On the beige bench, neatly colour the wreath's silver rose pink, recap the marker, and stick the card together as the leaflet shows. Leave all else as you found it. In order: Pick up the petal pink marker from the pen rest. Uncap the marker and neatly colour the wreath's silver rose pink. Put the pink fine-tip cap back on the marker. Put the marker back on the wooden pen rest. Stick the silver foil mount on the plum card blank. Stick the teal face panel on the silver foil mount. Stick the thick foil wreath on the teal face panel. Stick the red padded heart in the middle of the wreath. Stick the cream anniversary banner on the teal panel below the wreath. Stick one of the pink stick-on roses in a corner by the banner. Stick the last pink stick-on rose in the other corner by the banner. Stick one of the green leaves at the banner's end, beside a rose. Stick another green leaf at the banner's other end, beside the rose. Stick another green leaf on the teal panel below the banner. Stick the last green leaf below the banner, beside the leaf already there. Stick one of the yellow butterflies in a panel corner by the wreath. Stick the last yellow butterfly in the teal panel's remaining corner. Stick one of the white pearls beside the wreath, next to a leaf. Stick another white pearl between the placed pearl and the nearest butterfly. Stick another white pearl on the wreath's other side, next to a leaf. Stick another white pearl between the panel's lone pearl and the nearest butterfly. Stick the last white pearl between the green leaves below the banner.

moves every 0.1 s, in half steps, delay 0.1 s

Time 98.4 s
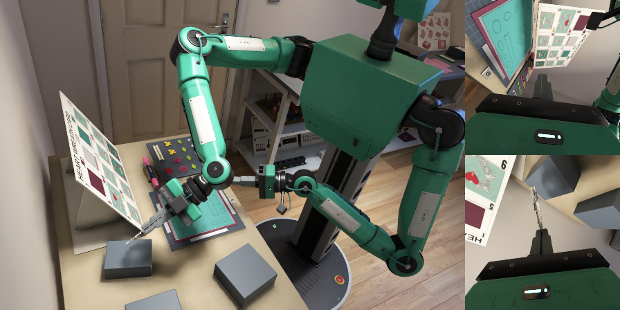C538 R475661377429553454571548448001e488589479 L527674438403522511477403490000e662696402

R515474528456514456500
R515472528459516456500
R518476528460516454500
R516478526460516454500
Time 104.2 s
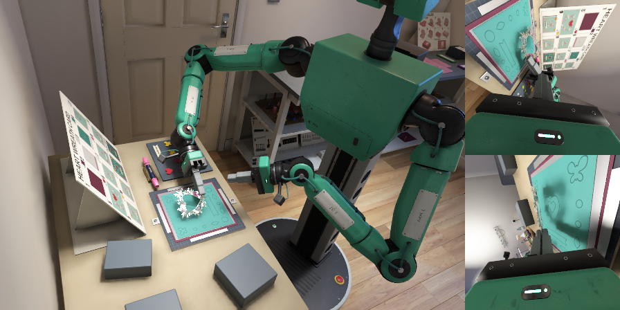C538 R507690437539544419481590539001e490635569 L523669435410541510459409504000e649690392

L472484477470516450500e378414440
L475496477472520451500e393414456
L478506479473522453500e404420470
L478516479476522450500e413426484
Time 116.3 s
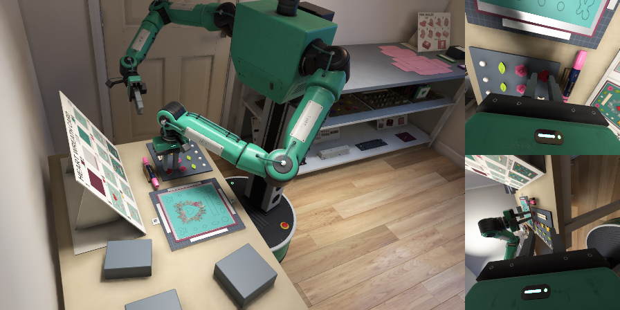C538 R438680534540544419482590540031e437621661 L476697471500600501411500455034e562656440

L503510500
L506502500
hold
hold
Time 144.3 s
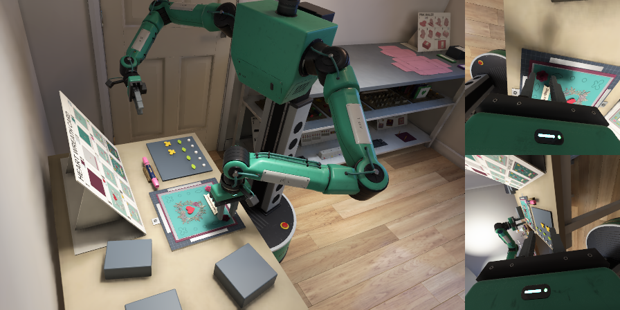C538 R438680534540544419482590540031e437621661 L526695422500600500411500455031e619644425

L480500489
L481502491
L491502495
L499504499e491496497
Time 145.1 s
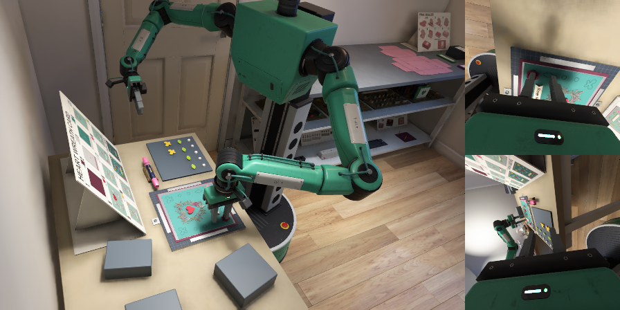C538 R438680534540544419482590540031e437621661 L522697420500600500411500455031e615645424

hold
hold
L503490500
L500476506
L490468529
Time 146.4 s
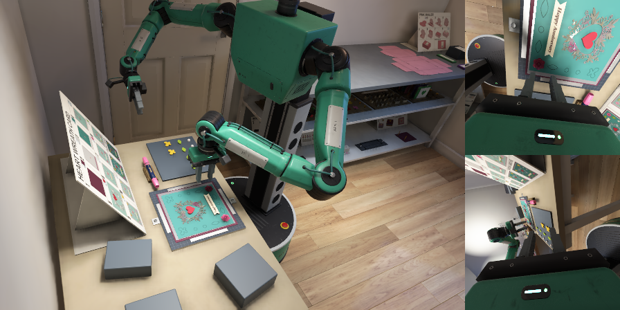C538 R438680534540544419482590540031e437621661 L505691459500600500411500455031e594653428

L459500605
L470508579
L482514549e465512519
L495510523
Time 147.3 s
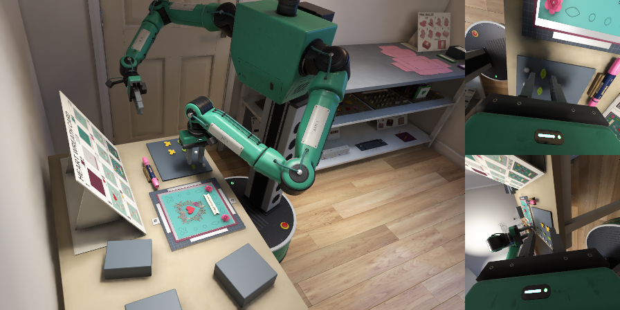C538 R438680534540544419482590540031e437621661 L496694481500600500410500456031e575660437

L501512499500500500493
L500524500
L500528500
L503524500
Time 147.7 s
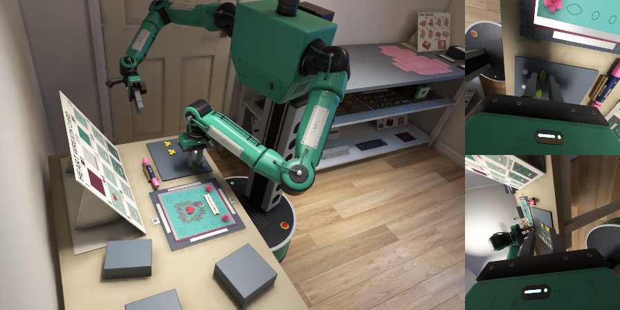C538 R438680534540544419482590540031e437621661 L496697481501600500410501456024e576661438

L503512500
hold
hold
hold
L503500500501500501486
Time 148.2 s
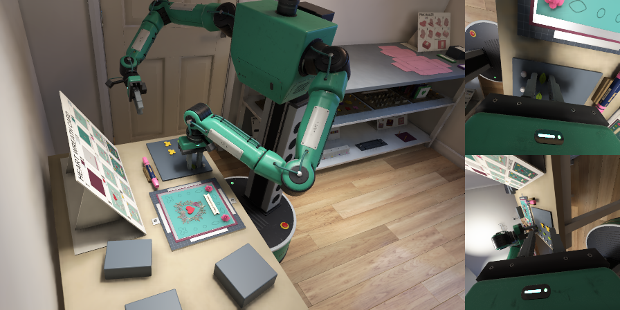C538 R438680534540544419482590540031e437621661 L496700481501600500410500456024e577662438

hold
hold
hold
L503490500500500500497
L503474500500500500497
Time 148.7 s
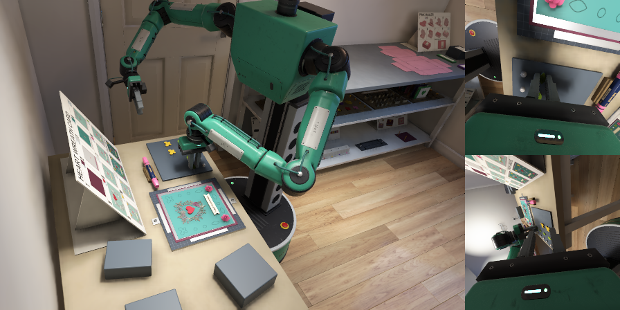C538 R438680534540544419482590540031e437621661 L496700481500600501410500456013e577662438

L504462490499514501497
L509460476500538500506
L514470456500564500500
L517486439500588500500e528446455
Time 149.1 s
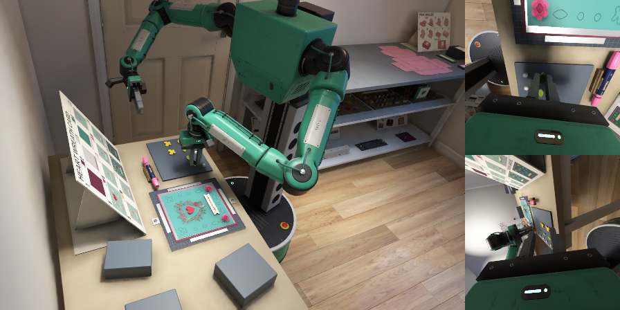C538 R438680534540544419482590540031e436621661 L497692477500600500403500475013e577658435

L521494431500602500500e535444456
L520496429500604500500e537450464
L520496429500606500500e537452469
L519496430500606500500e536456473
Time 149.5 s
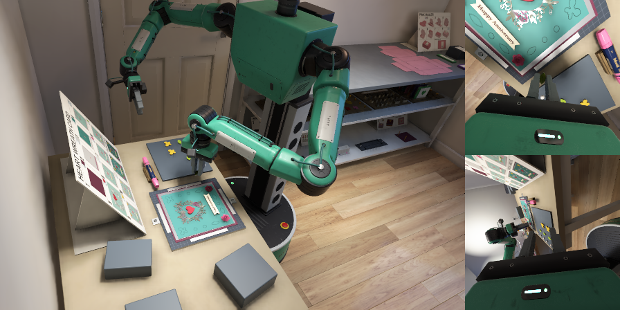C538 R438680534540544419482590540031e437621661 L501691462500600501413500549013e585647426

L517504441499588501500e529466481
L513516460499560501500e520486491
L509516478500534500500
L504508493
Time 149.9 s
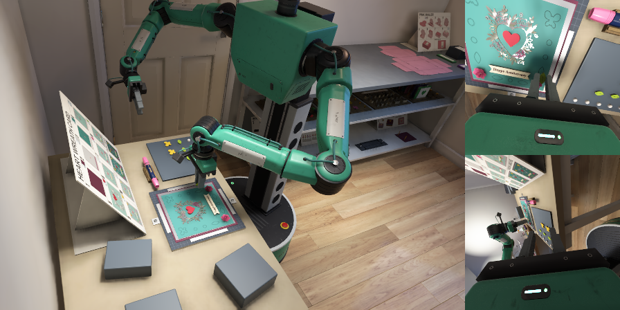C538 R438680534540544419482590540031e437621661 L503693450500600501453500588013e592640422

hold
hold
hold
L501510501
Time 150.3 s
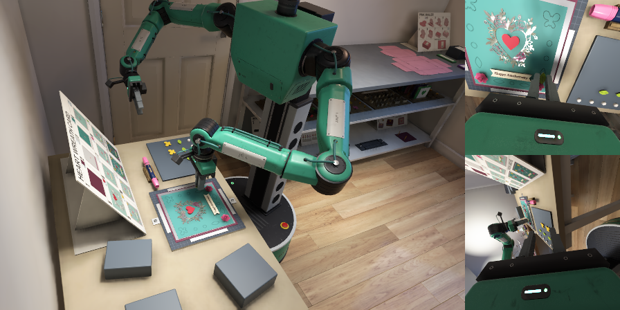C538 R438680534540544419482590540031e437621661 L503694450500600501456500590013e592640422

L499522501
L500524500
L503516500
L503506500499502501500
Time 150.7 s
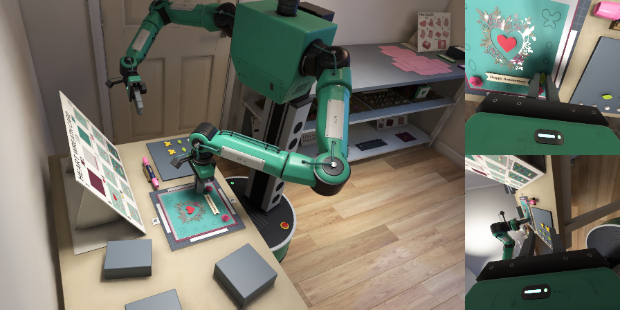C538 R438680534540544419482590540031e437621661 L503698450500600501456500590013e592642423

hold
L503498500500500500500
hold
L501498501500500500510
L501500501500500500507
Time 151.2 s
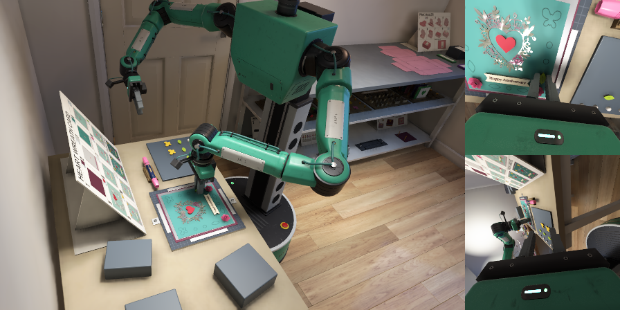C538 R438680534540544419482590540031e437621661 L503699450500600500456500590013e592642423

hold
L503498500
L503496500
L503488500
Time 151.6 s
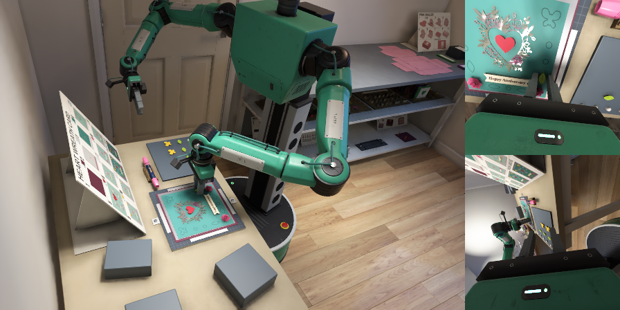C538 R438680534540544419482590540031e437621661 L503699450500600500456500590020e592642423

L503480500
L502482504
L499492507
L496498513
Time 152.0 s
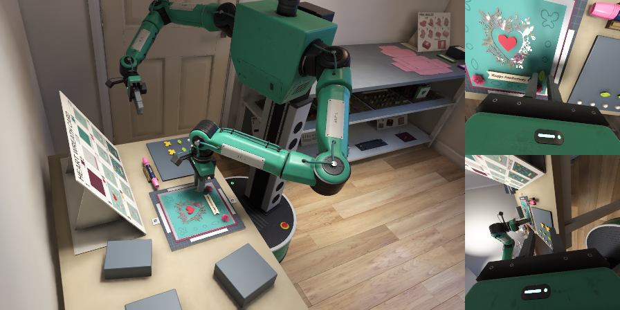C538 R438680534540544419482590540031e437621661 L503696451500600500456500590020e592641423

L493500516
L496502513
L499504507
L501506501
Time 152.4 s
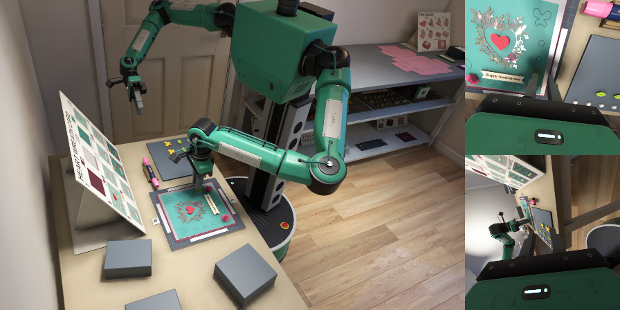C538 R438680534540544419482590540031e437621661 L501696453500600500456500590020e589642423

L503508500
L503508500
L503506500
hold
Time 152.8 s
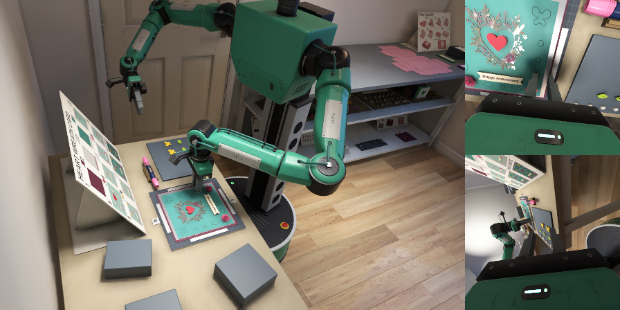C538 R438680534540544419482590540031e437621661 L501698454500600500456500590020e589643424

hold
L503486500
L502472504500504500500
L496468524499528501500
L490474548500554500500
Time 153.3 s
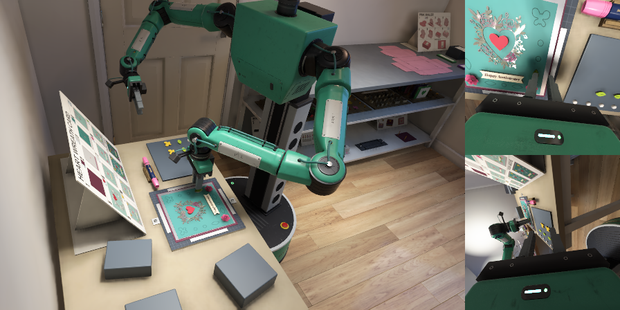C538 R438680534540544419482590540031e437621661 L501695454500600500457500590020e589642423

L482484568500578500500e449484504
L477492583500596500500
L477496588500602500500
L479496590500602500500
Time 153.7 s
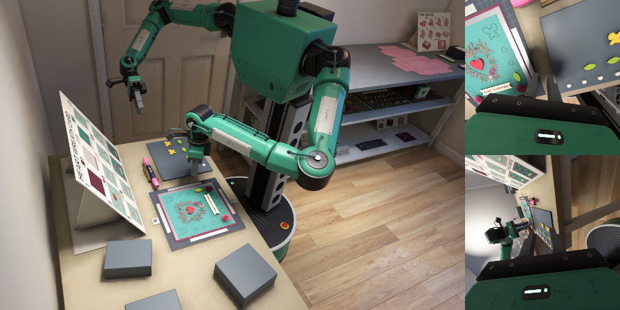C538 R438680534540544419482590540031e437621661 L497692468500600500512500599020e579639424

L479496587500602500500
L480498583501596501500
L485506563501572501500
L491512538500546500500
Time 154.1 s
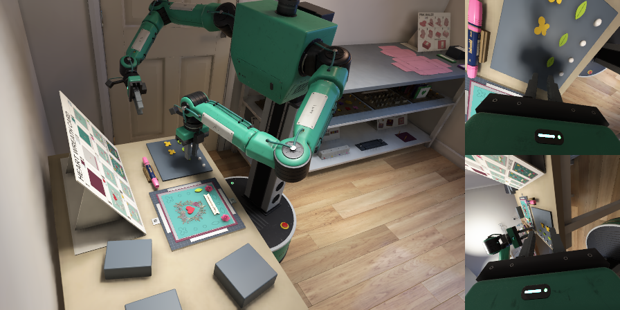C538 R438680534540544419482590540031e437621661 L492692487500600500578500563020e564637429

L498510517500522500500e483496506
hold
L503498500501500501500
hold
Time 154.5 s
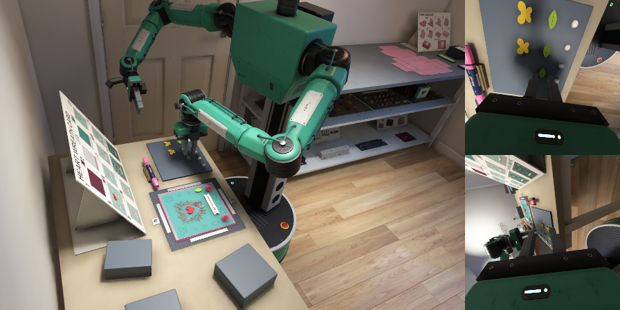C538 R438680534540544419482590540031e437621661 L490694492500600500590500544020e560637431

L503500500500500500504
L501512501
L500522500500498500500
L501526499
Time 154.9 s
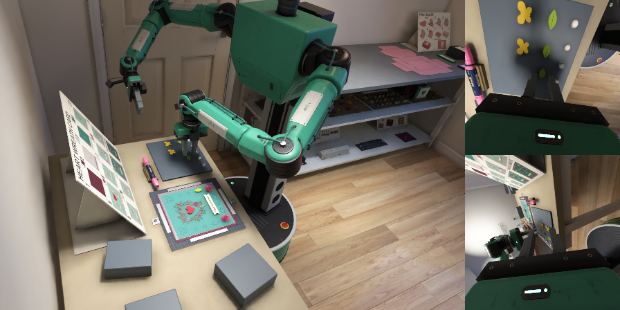C538 R438680534540544419482590540031e437621662 L490695493500600500590500544024e560637431

L503522500
L503512500
hold
hold
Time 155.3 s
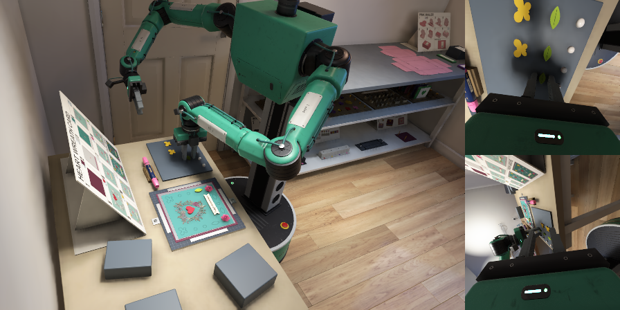C538 R438680534540544419482590540031e437621662 L490700492500600500589500545024e560640432

L503500500500500500486
hold
hold
hold
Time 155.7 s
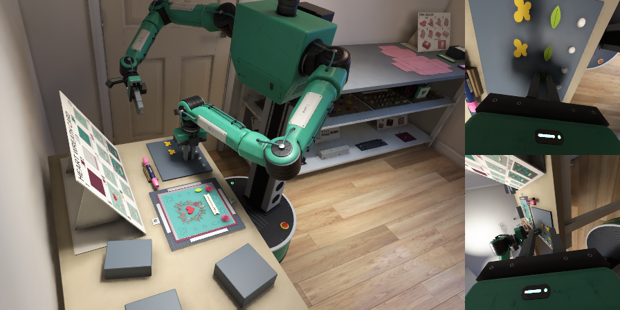C538 R438680534540544419482590540031e437621661 L490700492500600500589500545013e560640432

L501496501
L501482501500500500497
L504468496500496500497
L512462473499484501506
L524462446500468500500
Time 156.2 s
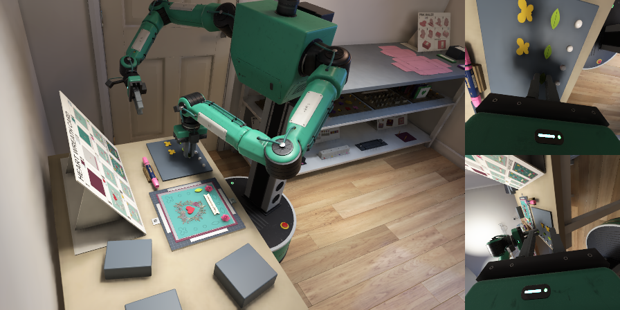C538 R438680534540544419482590540031e437621661 L490695492500600500588500548013e560638431

L537476417501450501500
L545492394500438500500
L548498385500432500500
L547498385500430500500e588484473
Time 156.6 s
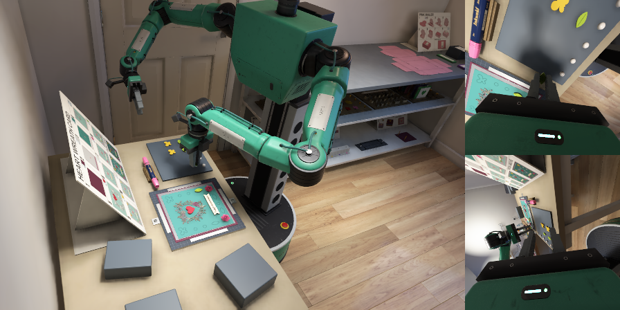C538 R438680534540544419482590540031e436621661 L498691472500600500562500578013e575636424

L547498385500430500500e586484479
L545498385500432500500
L546500387500432500500
L546498387499432499500
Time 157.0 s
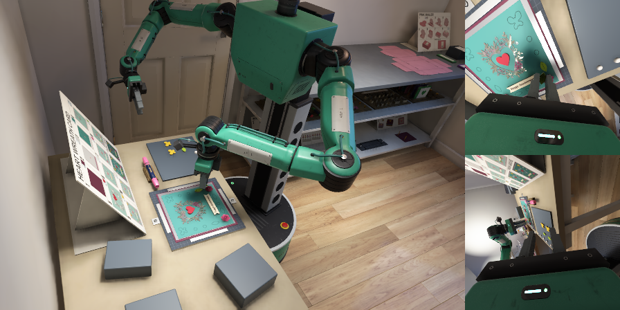C538 R438680534540544419482590540031e437621662 L508691446500600501514499599013e595634419

L547496385499432499500
L545500394500436500500
L533510421500452500500e534492499
L521518451499470501500
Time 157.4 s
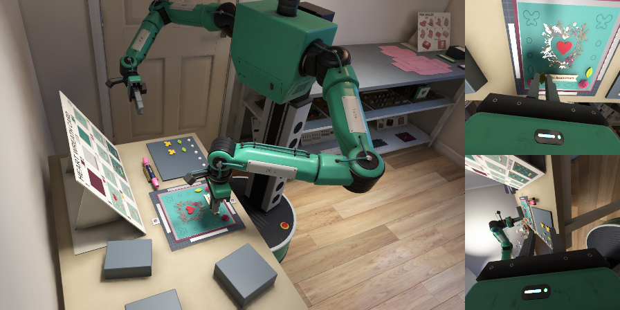C538 R438680534540544419482590540031e437621661 L517691423500600501465499594013e609632419

L511512477497486500500
hold
L501498501500500500500
hold
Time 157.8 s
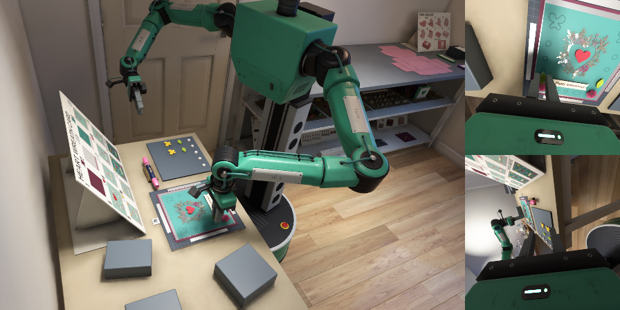C538 R438680534540544419482590540031e437621661 L519694418500600500456500590013e612631419

L501502501
L500514503
L500524503
L501522501
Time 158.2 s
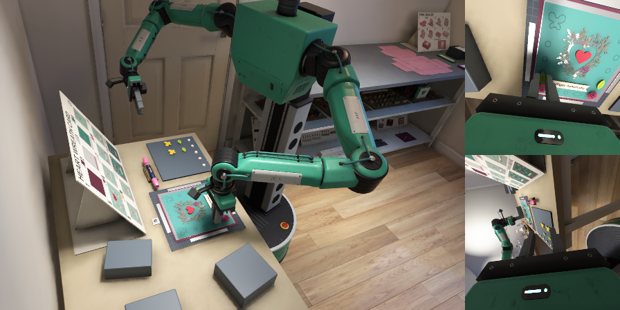C538 R438680534540544419482590540031e437621661 L519696418500600500456500590013e612632419

L501516501
hold
hold
hold
hold
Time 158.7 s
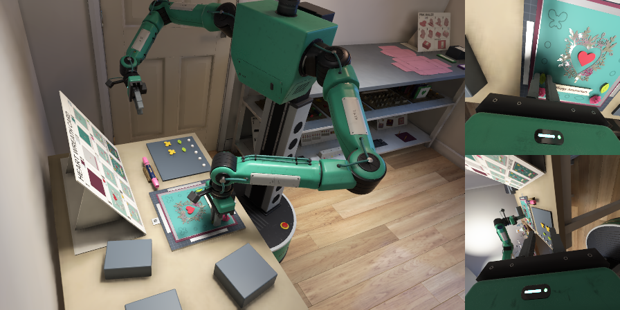C538 R438680534540544419482590540031e437621661 L519699418500600500456500590013e611633419

L503500500500500500510
L503500500500500500507
hold
hold
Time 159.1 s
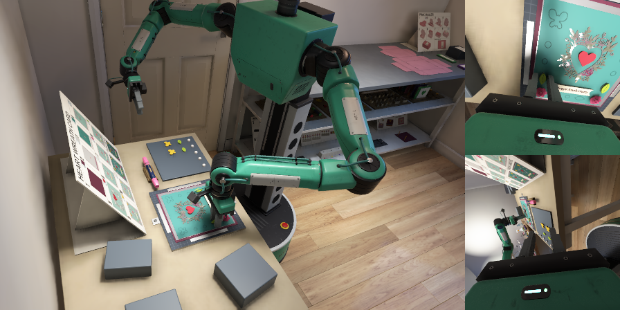C538 R438680534540544419482590540031e437621661 L519699418500600500456500590020e611633419

L501492501
L501482501
L503480497
L504488493
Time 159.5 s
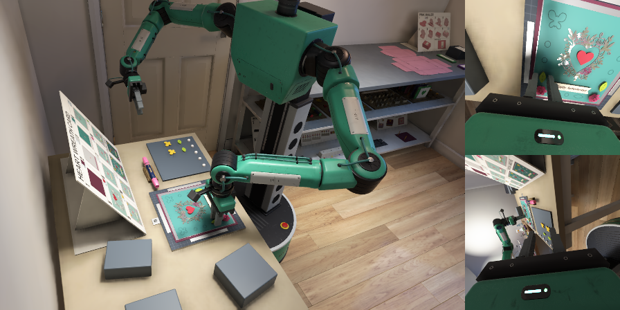C538 R438680534540544419482590540031e437621661 L519697418500600500456500590020e612633419

L507496490
L510500487
L508502488
L504504493
